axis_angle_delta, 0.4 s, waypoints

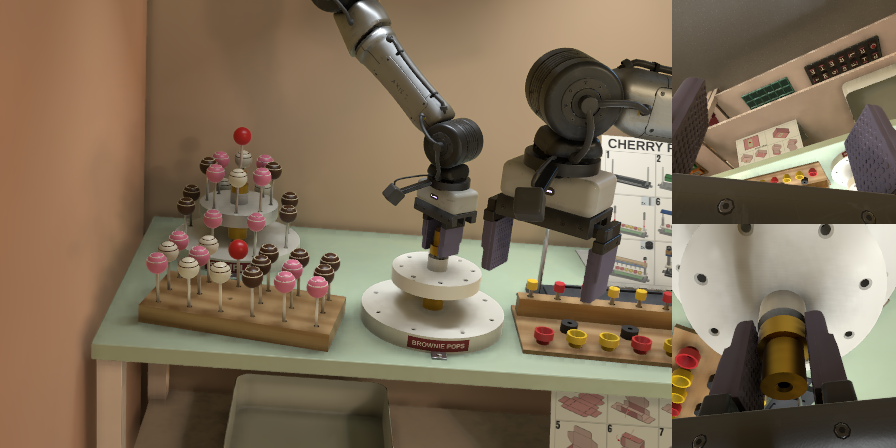R 52 -295 139, 0 0 -100, -30 -95 0, 29. L 561 100 366, 0 0 -100, 0 -100 0, 94. Base. Camera 1417 456 724, -77 -54 -34, -60 80 8

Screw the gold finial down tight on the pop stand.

right position: 0.0 0.0 0.0; rotation: 0.00 0.00 -1.00 52.7; gripper: 2.4
base: 0.0 0.0 0.0
